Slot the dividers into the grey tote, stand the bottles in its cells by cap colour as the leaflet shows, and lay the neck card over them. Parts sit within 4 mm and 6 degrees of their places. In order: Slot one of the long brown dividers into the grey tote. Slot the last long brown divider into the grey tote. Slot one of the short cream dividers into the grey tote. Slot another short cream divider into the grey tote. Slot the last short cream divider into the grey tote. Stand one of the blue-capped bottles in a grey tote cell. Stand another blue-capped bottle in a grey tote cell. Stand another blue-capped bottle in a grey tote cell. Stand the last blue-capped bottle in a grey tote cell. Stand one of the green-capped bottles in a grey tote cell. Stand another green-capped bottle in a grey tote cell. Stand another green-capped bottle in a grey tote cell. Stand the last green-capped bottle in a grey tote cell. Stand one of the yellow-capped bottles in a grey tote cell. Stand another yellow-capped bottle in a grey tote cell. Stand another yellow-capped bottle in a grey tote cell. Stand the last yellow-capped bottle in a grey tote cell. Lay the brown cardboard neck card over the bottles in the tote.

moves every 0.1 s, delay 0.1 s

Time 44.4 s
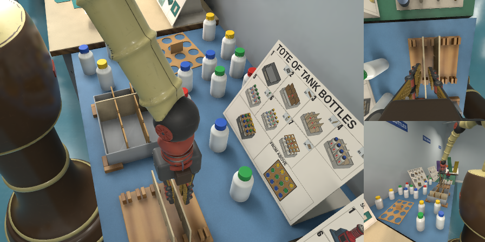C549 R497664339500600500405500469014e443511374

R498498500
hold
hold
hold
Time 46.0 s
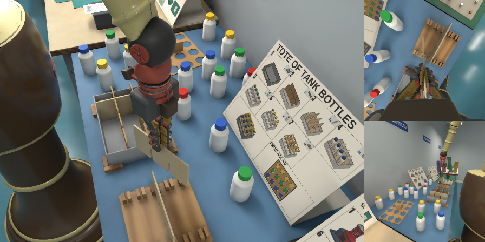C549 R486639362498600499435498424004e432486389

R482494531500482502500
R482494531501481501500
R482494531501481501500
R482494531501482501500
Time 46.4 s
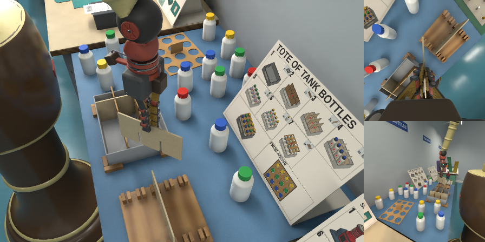C549 R478636376497600498461497408004e428479399

R482495531501482501500
R482495531501482502500
R482495532501481502500
R482495533501481501500
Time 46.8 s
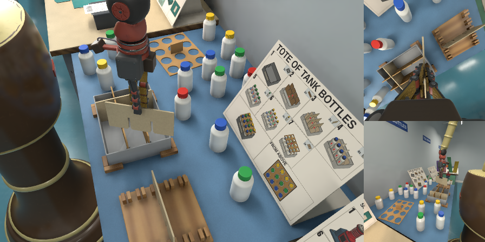C549 R471635390495600498488497401004e425475407

R481496534501482501500
R480498534501482501500
R480501535502482501500
R481504534502482502500
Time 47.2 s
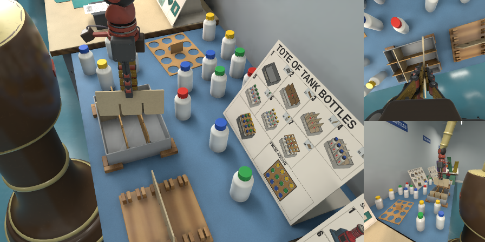C549 R463635405495600497515498401004e423472415

R484509527501485502500
R489511518501490501500
R494508508501495500500
R498502502501498500500
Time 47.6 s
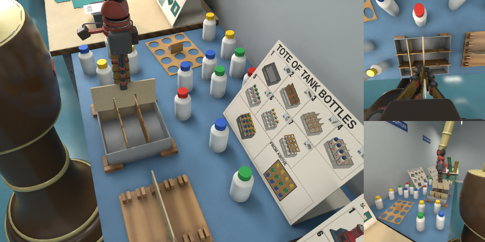C549 R459639413493600497531499405004e424473419

hold
hold
R499499500
hold
hold
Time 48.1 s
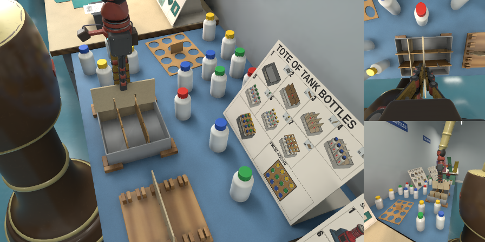C549 R459639413493600498531500405004e425473419

hold
hold
hold
R499499499
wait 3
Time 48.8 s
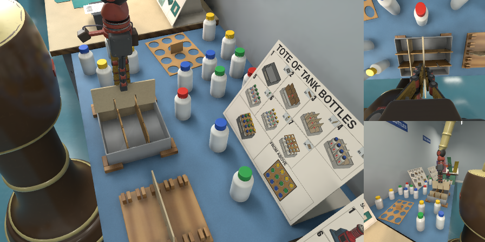C549 R459639413493600498531500405004e425474419

R499499501
R500501501500500499500
R501503501
R501504501
R500504500
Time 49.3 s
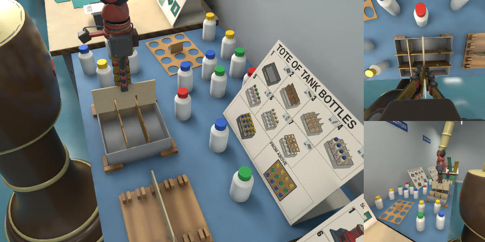C549 R460640413494600498531500405004e426474419

R499504500
R499504500
R499504500
R498504500
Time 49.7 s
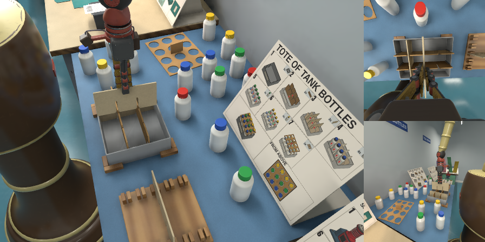C549 R460643413494600498531500405004e427476419

R498504501
R499504501
R500504500
R499504500
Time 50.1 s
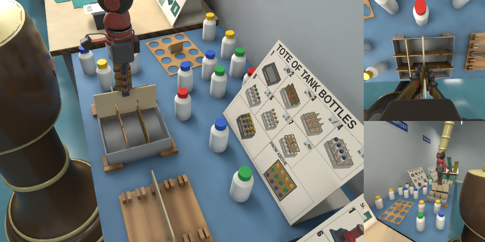C549 R460645413494600498531500405004e429478418

R499504500
R499504500
R499504500
R499503501
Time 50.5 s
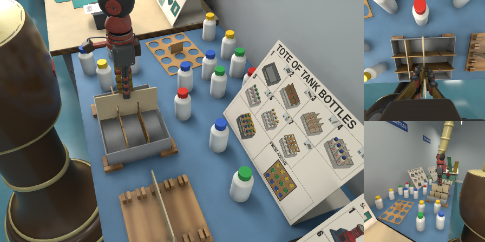C549 R460648413494600498531500405004e431480418

R500502501
R502502501
R502502501
R500501501500500499500
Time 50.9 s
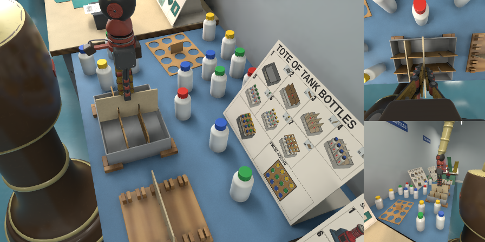C549 R461650413494600498531500405004e432482418

R499501501500500498500
R498502500501500497500
R498503500501500497500
R498503499501500497500
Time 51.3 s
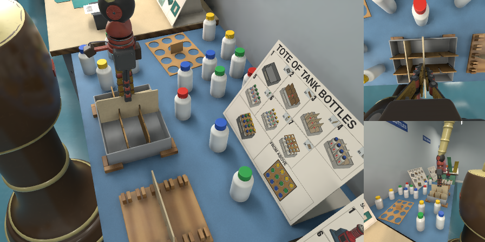C549 R460651413495600498531500405004e432482418

R498503499501500497500
R497503499
R497504500501500498500
R497504500
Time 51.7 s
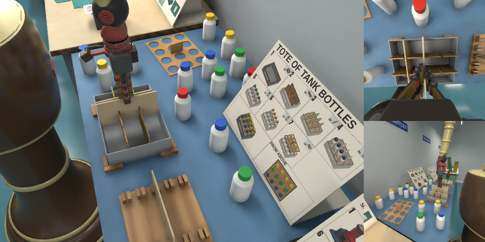C549 R460653413499600500531500405004e433483417

R497504500
R498504500
R498505500
R498504500
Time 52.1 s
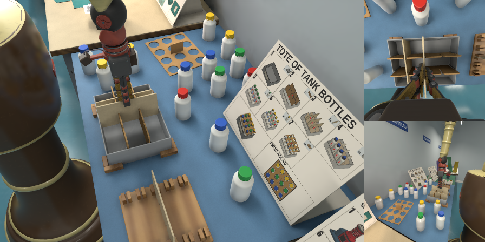C549 R459655413500600500531500405004e434485416

R498504500
R499504501
R499504501
R499504500
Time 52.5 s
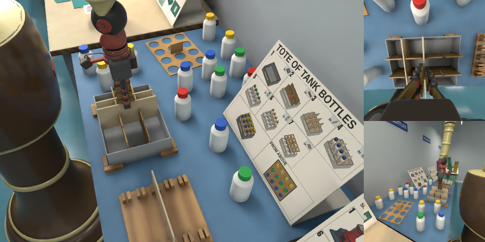C549 R459658413500600500531500405004e436487416

R499504500
R499504500
R499504500
R499505500
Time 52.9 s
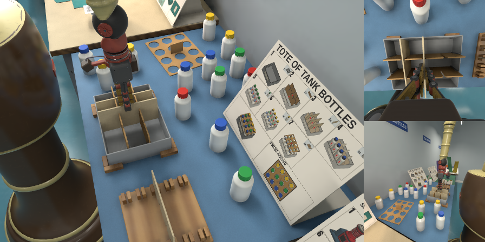C549 R459660413500600500531500405004e437490416

R498505501
R498504501
R499504500
R499504500
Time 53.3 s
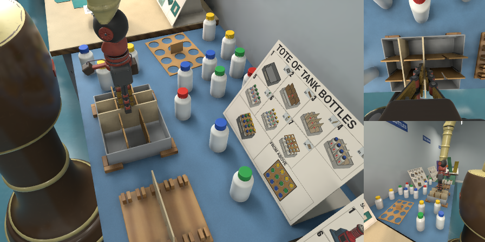C549 R459663413500600500531500405004e439492415

R499504500500500500516
R499503501
hold
hold
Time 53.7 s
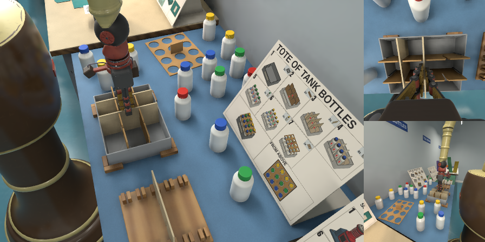C549 R459665413500600500531500405004e439493415

R499500500
R499499500
hold
hold
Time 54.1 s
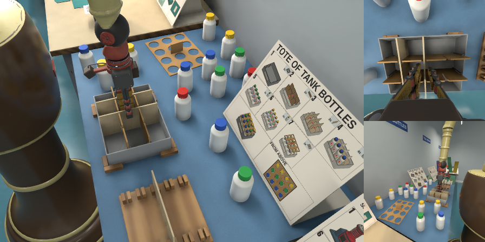C549 R459665413500600500531500405022e440494415

hold
R499488500500501499500
R499476500500503499500
R500466496500509500500
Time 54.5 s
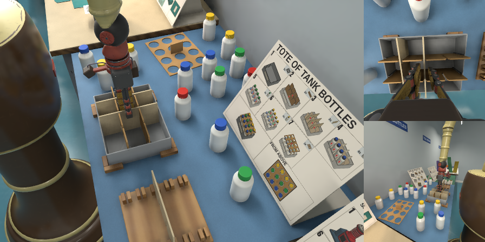C549 R459664413500600500531500405022e439492415

R502465491500515501500
R507472481500518500500
R511483471500518500500
R513493466500518500500
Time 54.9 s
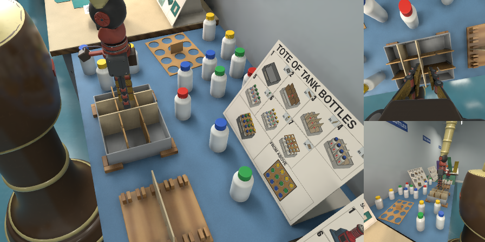C549 R461650407501600500509500400022e430481412

R513497466500518501504
R511499467500518501500
R511500468500519500500
R510500470499519499500
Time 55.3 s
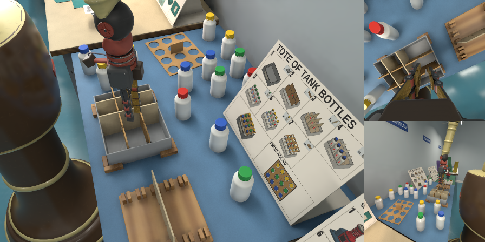C549 R466649394500600501486501401022e431482405

R510500470499518499500
R510499470499518500497
R511500470499518500500
R512500470499518500500
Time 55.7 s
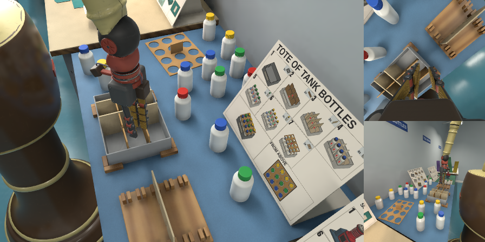C549 R471650379500600500456500410026e432486395

R510500470500518500500
R510500469500518500500
R511500469499518500500
R511499469499518500500
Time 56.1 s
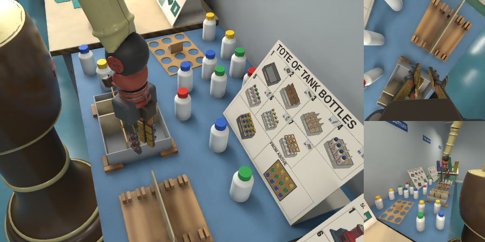C549 R476651365500600501434500425023e433490387

R511500469499518499500
R512500467499518499500
R512500466499518500500
R512500466500518500500
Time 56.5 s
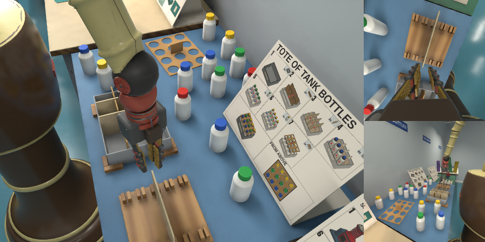C549 R481651353500600500418500443023e433493382

R512500466500517499500
R510499472499514499500
R507499479499510500500
R503498490499505500500
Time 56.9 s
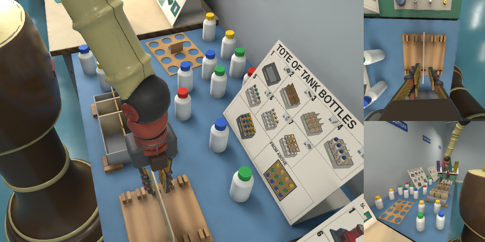C549 R486652338500600500406500466023e435500374

R500498497
R499498500
hold
hold
